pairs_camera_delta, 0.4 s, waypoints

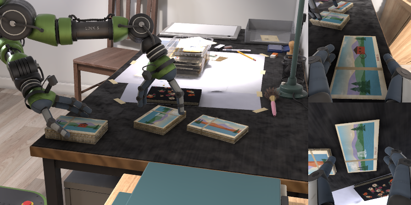R 21 9 1312, 0 93 37, -87 -19 46, 116, tips 0 -67 146, 12 66 147, -12 66 147. L -222 56 1244, 84 55 -1, -28 41 -87, 116, tips 0 67 146, 12 -66 147, -12 -66 147. Camera 544, 0 -93 -37

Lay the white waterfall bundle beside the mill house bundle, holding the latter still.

R: position x=+0 y=+2 z=+1 rotation rx=+0.0 ry=+0.2 rz=+0.2 grip=+1 thumb thumb_x=+0 thumb_y=+0 thumb_z=+0 index index_x=+0 index_y=+0 index_z=+0 middle middle_x=+0 middle_y=+0 middle_z=+0 | L: position x=+0 y=+3 z=+1 rotation rx=+0.4 ry=+0.0 rz=+0.7 grip=+1 thumb thumb_x=+0 thumb_y=+0 thumb_z=+0 index index_x=+0 index_y=+0 index_z=+0 middle middle_x=+0 middle_y=+0 middle_z=+0
